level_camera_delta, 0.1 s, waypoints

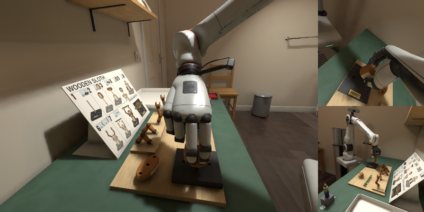R 84 256 339, 1 100 -1, -20 0 -98, 46, tips 21 31 176, 34 99 178, 8 98 178, -14 61 80, -31 59 72. Camera 360, -2 35 94, 100 6 0

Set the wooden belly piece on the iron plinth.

R500527500500500501486t501532491i497483496m500482494r500500500l501499501
